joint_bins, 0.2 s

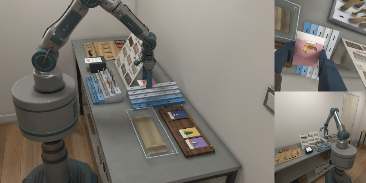R joints 2 32 103 12 47 -18, 569 22 159, -3 15 -99, -14 98 15, 71. Torso joints 194. Base. Camera 308 -1441 974, 13 84 -52, 99 -13 3

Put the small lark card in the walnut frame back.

143 144 105 124 136 117 195 128 128 128 128
